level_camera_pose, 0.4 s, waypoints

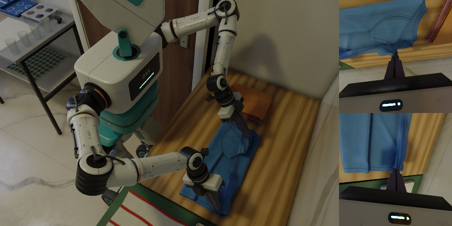R 164 965 375, 40 89 -23, 77 -47 -43, 2. L 313 910 658, 54 78 -31, 49 1 87, 2. Base. Camera 1013, 0 77 64, 100 1 0
R541741344540589477577453457002 L578727414554578469549501587002 B500500500

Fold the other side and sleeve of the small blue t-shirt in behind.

R539743345545586474575448459000 L573733417556576468549500587005
